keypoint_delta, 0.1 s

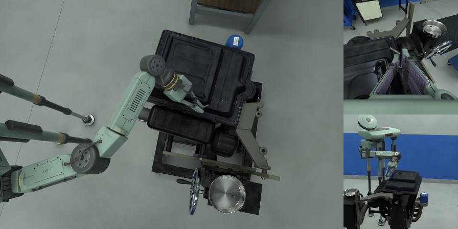R 101 860 176, 67 59 -45, -55 0 -84, 4. Camera 1885, 0 99 17, 100 0 0

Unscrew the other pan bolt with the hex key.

R492499481510502533522502537
